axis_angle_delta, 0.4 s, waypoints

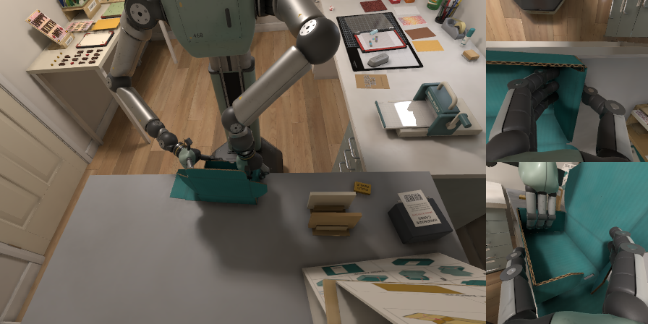R 495 -40 885, 57 81 -13, 80 -51 31, 126, tips 0 -78 144, 23 73 147, 0 74 147, -23 79 144. L 500 128 858, 0 12 -99, 7 99 12, 26, tips 0 23 145, 23 -21 147, 0 -20 146, -23 -20 146. Base. Camera 981 194 1666, -56 -12 -82, -5 99 -11

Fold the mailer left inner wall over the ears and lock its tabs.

right position: 0.1 0.0 -0.3; rotation: 0.22 0.97 -0.07 0.8; thumb: 0.0 0.3 0.1; index: 0.0 0.0 0.0; middle: 0.0 -0.1 0.0; ring: 0.0 -0.4 0.2
left position: 0.1 0.2 -0.3; rotation: 1.00 -0.06 -0.02 2.0; gripper: 2.7; thumb: 0.0 0.0 0.0; index: 0.0 -0.1 0.0; middle: 0.0 -0.1 0.0; ring: 0.0 0.0 0.0
base: 0.0 0.0 0.0
